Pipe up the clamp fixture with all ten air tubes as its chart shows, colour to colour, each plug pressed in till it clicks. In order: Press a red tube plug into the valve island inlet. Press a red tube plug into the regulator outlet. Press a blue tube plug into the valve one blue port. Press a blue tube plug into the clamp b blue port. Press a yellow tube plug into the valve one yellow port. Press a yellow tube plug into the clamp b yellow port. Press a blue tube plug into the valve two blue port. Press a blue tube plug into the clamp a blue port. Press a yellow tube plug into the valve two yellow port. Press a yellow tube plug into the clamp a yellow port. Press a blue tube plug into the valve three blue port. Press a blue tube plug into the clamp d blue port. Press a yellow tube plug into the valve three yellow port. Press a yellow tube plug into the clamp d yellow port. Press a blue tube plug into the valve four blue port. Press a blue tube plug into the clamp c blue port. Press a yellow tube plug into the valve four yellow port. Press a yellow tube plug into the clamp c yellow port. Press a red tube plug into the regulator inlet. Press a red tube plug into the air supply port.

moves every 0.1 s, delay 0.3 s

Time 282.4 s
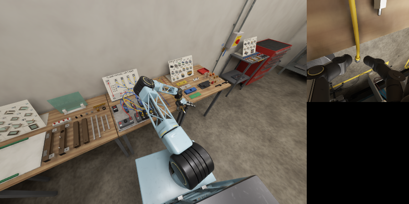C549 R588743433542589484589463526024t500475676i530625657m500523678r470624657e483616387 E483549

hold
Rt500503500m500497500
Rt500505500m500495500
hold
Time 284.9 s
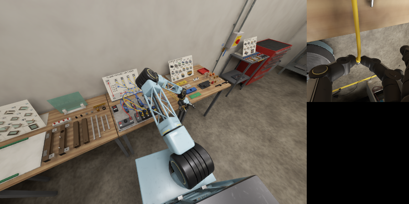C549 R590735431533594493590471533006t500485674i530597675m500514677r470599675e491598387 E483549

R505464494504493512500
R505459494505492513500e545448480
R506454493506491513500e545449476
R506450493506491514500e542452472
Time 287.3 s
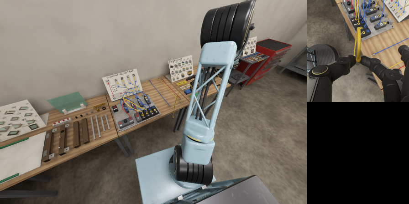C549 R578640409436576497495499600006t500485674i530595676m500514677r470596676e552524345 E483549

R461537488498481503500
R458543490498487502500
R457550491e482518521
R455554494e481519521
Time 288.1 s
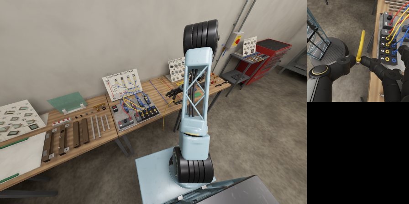C549 R546670399442570459442500582006t500485674i530595676m500514677r470596676e542537362 E483549

R461535520502514500500
R463527527502517501500
R465520531502518501500e493512509
R467517532502518501500e492510507
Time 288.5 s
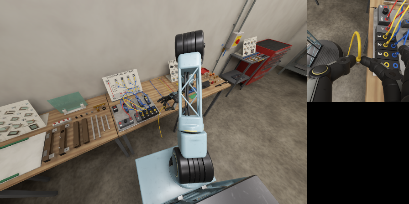C549 R527692401438570464450500587006t500485674i530595676m500514677r470596676e537547371 E483549

R467516528502516501500e492509505
R469516521502513501500
R472516513502509500500
R474515507501506500500
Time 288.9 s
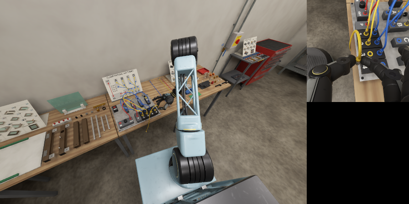C549 R512702413431570481472499596006t500485674i530595676m500514677r470596676e533553376 E483549

R478513502
R483511499
R488508499
R492505499
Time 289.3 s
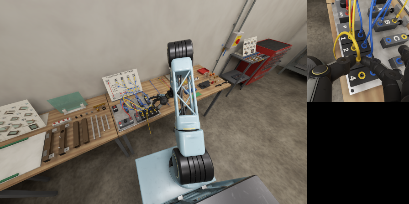C549 R500708419429570490483497599006t500485674i530595676m500514677r470596676e530557378 E483549

hold
hold
hold
hold
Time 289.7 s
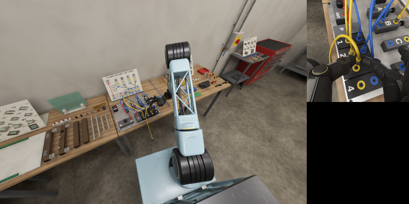C549 R493713419429570491485497599006t500485674i530595676m500514677r470596676e528560380 E483549

hold
hold
hold
hold
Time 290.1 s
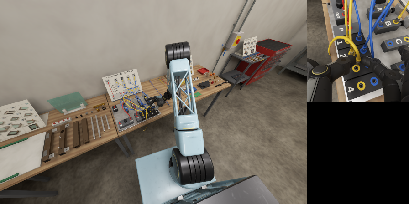C549 R493713419429570492485497599006t500485674i530595676m500514677r470596676e528560380 E483549

hold
hold
hold
hold
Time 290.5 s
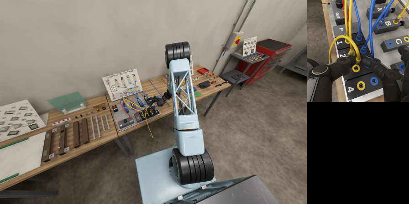C549 R493713419429570492485497599006t500485674i530595676m500514677r470596676e528560380 E483549

hold
hold
hold
hold
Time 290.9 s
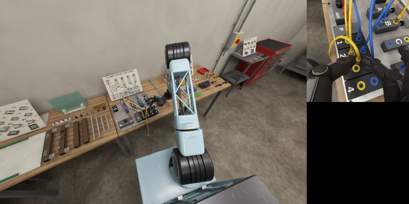C549 R493713419429570492485497599006t500485674i530595676m500514677r470596676e528560380 E483549

Rt500520491m500464480r500499500
hold
hold
hold
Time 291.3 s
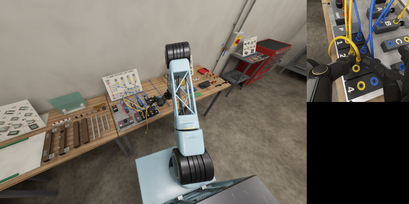C549 R493713419429570492485497599006t500485674i530595676m500514677r470596676e528560380 E483549

hold
hold
hold
hold
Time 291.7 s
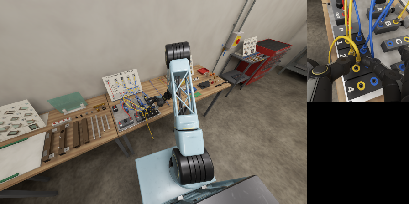C549 R493713419429570492485497599006t500484675i530595676m500514677r470595676e528560380 E483549

hold
hold
hold
hold
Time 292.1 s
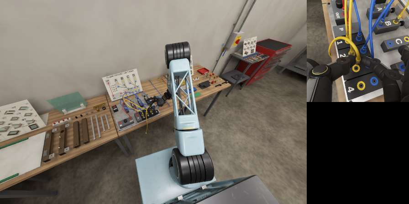C549 R493713419429570492485497599006t500484675i530595676m500514677r470595676e528560380 E483549

hold
hold
hold
hold
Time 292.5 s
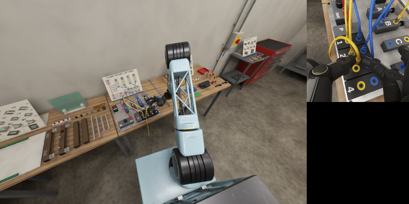C549 R493713419429570492485497599006t500484675i530595676m500514677r470595676e528560380 E483549

hold
hold
hold
hold
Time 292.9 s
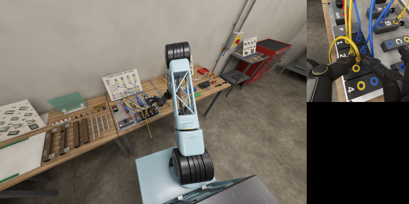C549 R493713419429570492485497599006t500484675i530595676m500514677r470595676e528560380 E483549

hold
hold
hold
hold
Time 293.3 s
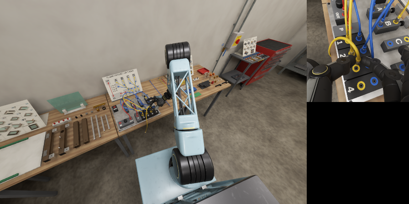C549 R493713419429570492485497599006t500484675i530595676m500514677r470595676e528560380 E483549

R501503500
R502507500500500501500
R504512500
R505516500500500502500
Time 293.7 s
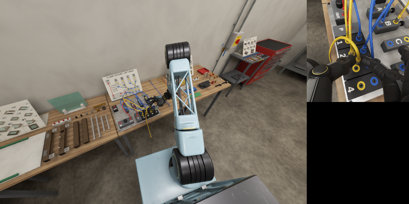C549 R493713419429570492485497599006t500484675i530595676m500514677r470595676e528560380 E483549

R504515500e503515509
R503513501
R501510501
R501509500
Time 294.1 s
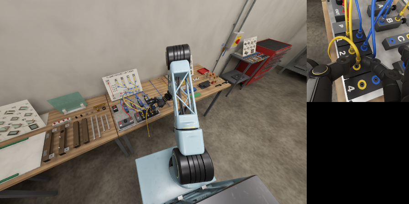C549 R495718419428569492485497599006t500484675i530595676m500514677r470595676e530564383 E483549

R501509499
R500509500
R499509500
R499508500
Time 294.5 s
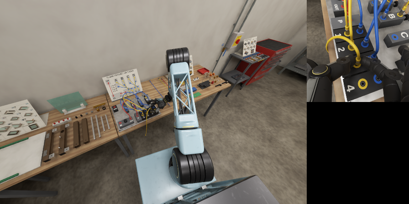C549 R495722419427568491485496599006t500484675i530595676m500514677r470595676e530568385 E483549

hold
hold
hold
hold
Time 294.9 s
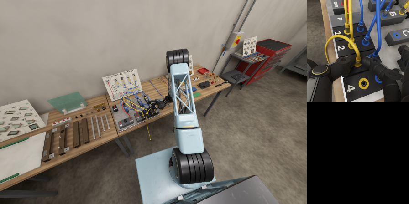C549 R495724420427568492485496599006t500484675i530595676m500514677r470595676e531570386 E483549

hold
hold
hold
hold
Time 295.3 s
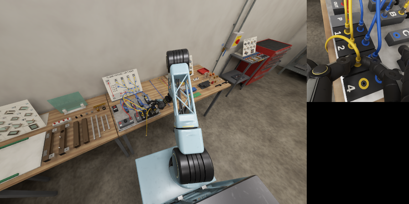C549 R495724420427568492485496599006t500484675i530595676m500514677r470595676e531570386 E483549

hold
hold
hold
hold
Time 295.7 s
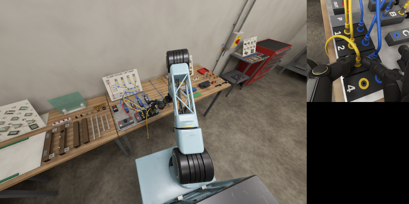C549 R495724420427568492485496599006t500484675i530595676m500514677r470595676e531570386 E483549

hold
hold
hold
hold
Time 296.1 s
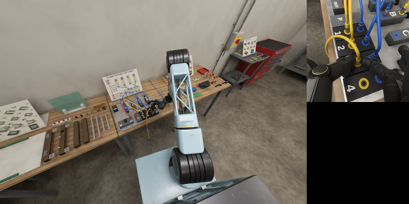C549 R495724420427568492485496599006t500484675i530595676m500514677r470595676e531570386 E483549

hold
hold
hold
hold
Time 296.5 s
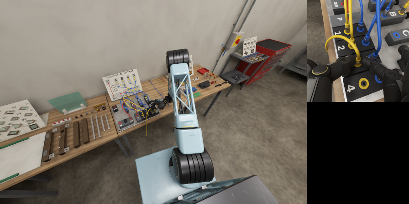C549 R495724420427568492485496599006t500484675i530595676m500514677r470595676e531570386 E483549

hold
hold
hold
hold
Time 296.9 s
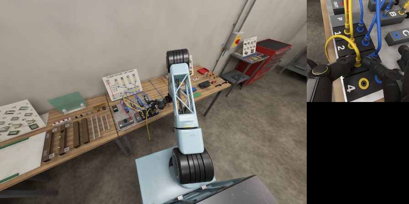C549 R495724420427568492485496599006t500484675i530595676m500514677r470595676e531570386 E483549

hold
hold
hold
hold
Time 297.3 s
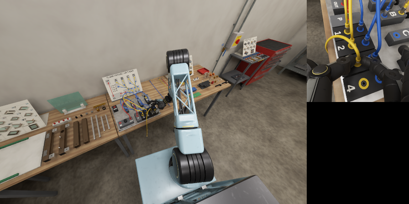C549 R495724420427568492485496599006t500484675i530595676m500514677r470595676e531570386 E483549

Rt500519491m500466481
R500503500t500509496m500483492
R500501500t500499500m500499500
R499501500m500501500
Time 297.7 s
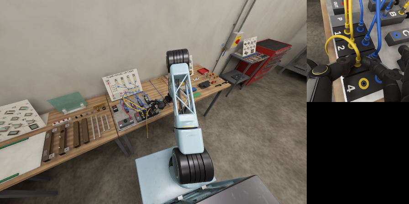C549 R495724420427568492485496599006t500484675i530595676m500514677r470595676e531570386 E483549

hold
Rt500500499
Rt500499500m500501500
Rt500496500m500504500
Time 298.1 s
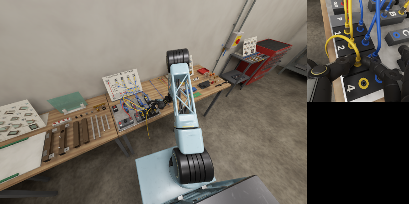C549 R495724419427568492485496599010t500482675i530595676m500515678r470595676e531569386 E483549

Rt500496500
hold
Rt500498500i500514493m500502500r500514493
Ri500520489r500517491
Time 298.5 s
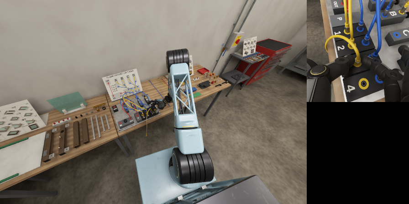C549 R495724419427568492485496599013t500481675i530595676m500517678r470595676e530570386 E483549

Rt500499501i500519488m500501500r500520487
Rt500499501i500515489r500515490
Rt500499501i500512491r500513490
R501499500m500501500
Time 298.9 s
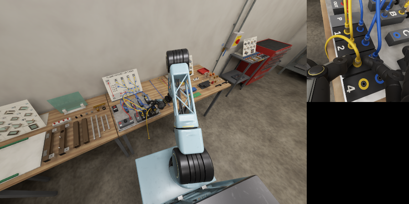C549 R495724419427568492485496599019t500478675i530606671m500520678r470605671e530570386 E483549

R503498500i500505496r500505496
R506495501
R512488501
R520481502
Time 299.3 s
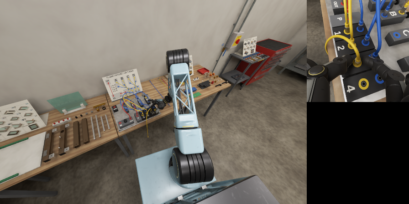C549 R495724419427568492485496599021t500477676i530622659m500521678r470621660e531570386 E483549

R529472500500498500500e509482491
R535464497499494501500e510480489
R539457491499488502500e511478487
R541453484498482502500t500499500m500501500
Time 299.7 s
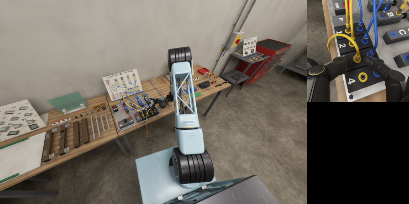C549 R500720420427568492486496599022t500477676i530625657m500521678r470625657e533566384 E483549

R540450476497475502500
R536450470496470503500
R527455467495467503500e496487490
R516462467495465502500e486490492
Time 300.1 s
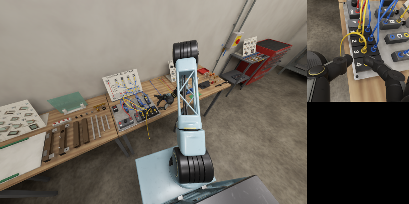C549 R516703416428567481471497596022t500477676i530625657m500522678r470625657e537556378 E483549

R499472466495463502500e476494494
R485481467495462502500e468496495
R474490466495461501500e460498495
R467494466496460500500e455497492
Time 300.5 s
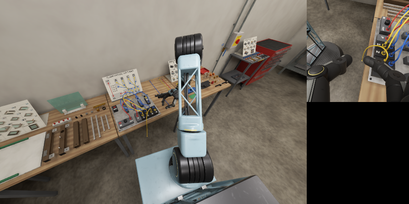C549 R528683402442563449433499574024t500476676i530625657m500522678r470625657e536549373 E483549

R462496465496460500500e451497488
R461496464496460500500e449496484
R461496464496460500500e449495480
R462498464497461499500e449495477
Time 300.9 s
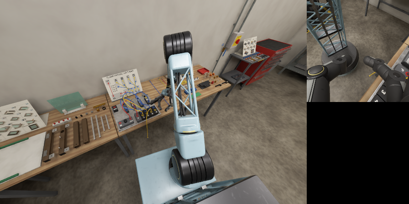C549 R520678387477559423404500528024t500476676i530625657m500522678r470625657e522547369 E483549

R464504466498461499500e450498475
R467510469498461499500e451501475
R471518475499461500500e452505476
R474526479501461501500
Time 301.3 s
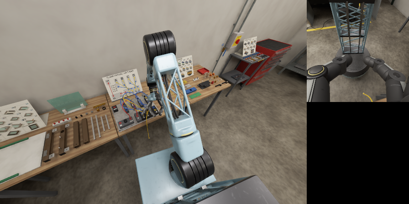C549 R506676372523556420404500473024t500476676i530625657m500522678r470625657e502544361 E483549

R477533482502461502500
R479537483502461502500
R480538484502461503500
R480538485501461503500
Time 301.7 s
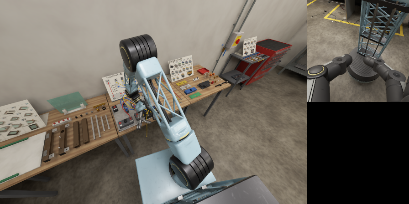C549 R495683363562555444433500426024t500476676i530625657m500522678r470625657e482545351 E483549

R481537484501461504500
R483538484501462504500
R485540485500463504500
R487543488499464504500
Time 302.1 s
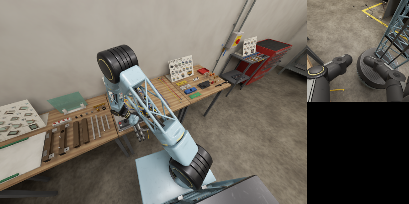C549 R486698357581557486483500401024t500476676i530625657m500522678r470625657e464551341 E483549

R490549492499468504500e457531463
R494556496499473504500e456542466
R499562501498479504500
R502565505498483504500e467558488
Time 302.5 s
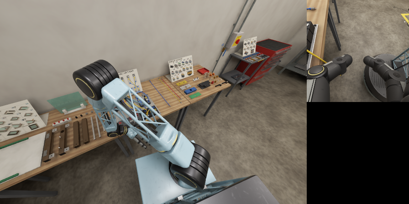C549 R480713353576560523530499405024t500476676i530625657m500523678r470625657e446560327 E483549

R503565507498486504500e472561493
R504564508498487503500e475563492
R504564508498487503500e478564489
R504565509497488503500e482566488
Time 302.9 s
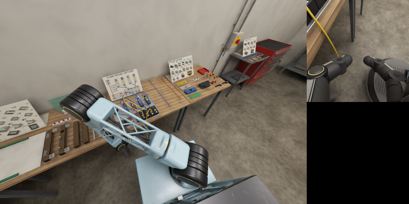C549 R478741354559564548564499423024t500476676i530625657m500522678r470625657e430581318 E483549

R504565510497488504500e487566490
R504563513498488503500
R504561516498489503500
R504555521498491502500
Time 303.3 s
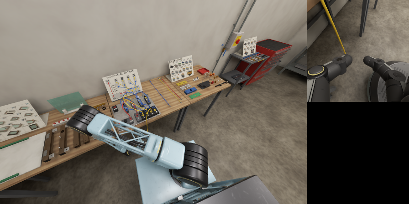C549 R479768357548567556576499435024t500476676i530625657m500522678r470625657e421609314 E483549

R504548523499493502500
R503539522499494501500
R502530518500495501500
R501519513500497501500
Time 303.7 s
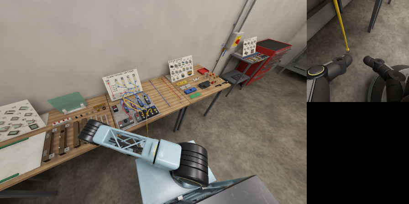C549 R480793364538570560585499447024t500476676i530625657m500523678r470625657e419635313 E483549

R501511508
R501505504
hold
hold
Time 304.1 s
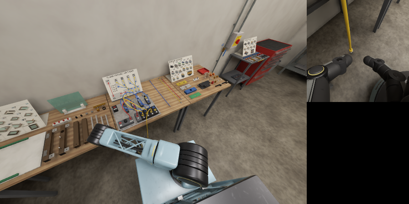C549 R481806372534570563588500453024t500476676i530625657m500523678r470625657e422649316 E483549

R499502502500497500500
R498506506500494500500
R499511511500490499500
R499513514500489499500
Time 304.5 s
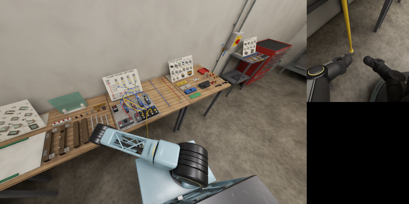C549 R481808373533571563588500453024t500476676i530625657m500523678r470625657e422650317 E483549

R500513514500491499500
R501512513500495500500e507514509
R503511511e509510516
R503510509500499501500e509507517
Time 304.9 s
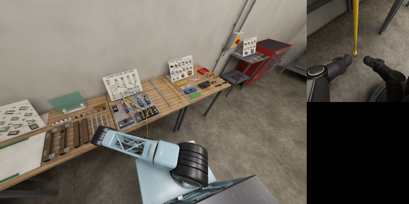C549 R480812377526570566594498465024t500476676i530625657m500522678r470625657e423655316 E483549

R503507506e507506513
R502504504
R500502503
hold
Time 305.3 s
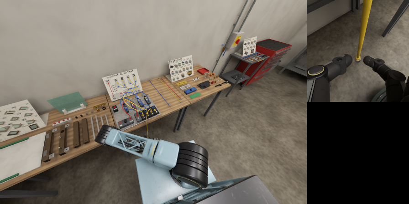C549 R481817382523570567595498469024t500476676i530625657m500522678r470625657e426660321 E483549

R500500500
hold
Rt500502500m500499500
Rt500505500m500496500
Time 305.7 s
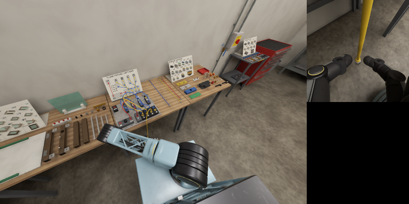C549 R481818383523570567595499469024t500476676i530625657m500523678r470625657e427661323 E483549

Rt500505500
Rt500505500m500496500
Rt500505500m500496500
Rt500505500m500496500
Rt500505500m500496500
Rt500501500m500499500
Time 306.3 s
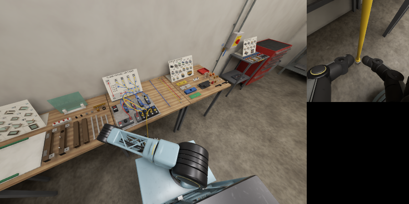C549 R481818383523570567595499469015t500480676i530625657m500519678r470625657e427661323 E483549

Rt500509496i500498502m500486494r500498502
Rt500517491i500494505m500473486r500495505
Rt500523488i500491508m500465481r500492507
Ri500492507r500492507
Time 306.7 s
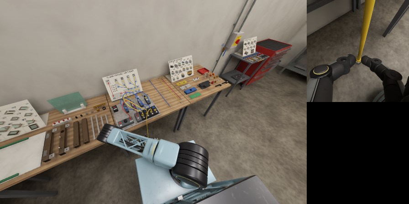C549 R481818383523570567595499469010t500484676i530625657m500517678r470625657e427661323 E483549

Rt500522489i500492506r500492506
Ri500492506r500492506
Ri500494504r500493505
R500499499r500493504
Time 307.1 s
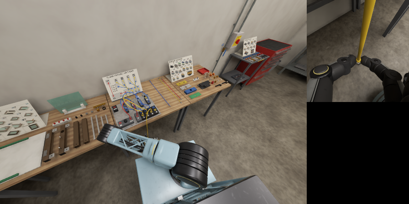C549 R481818383523570567595499469006t500486675i530617664m500515677r470618663e427661323 E483549

R498493495501499499500r500496502
R495485488502497499500i500497502r500497502
R491473477504494499500i500495503r500494503
R488461467505492499500
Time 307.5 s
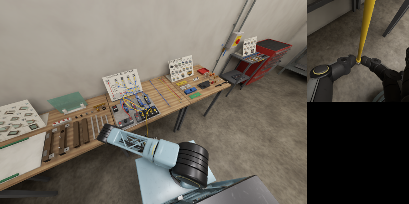C549 R481818383523570567595499469006t500486675i530608670m500515677r470608670e427661323 E483549

R484448460506492499500i500498501r500497502
R482440457507493500500i500498501r500496502
R483438465505498500500
R485440476503503500500i500498501r500499500e490439477
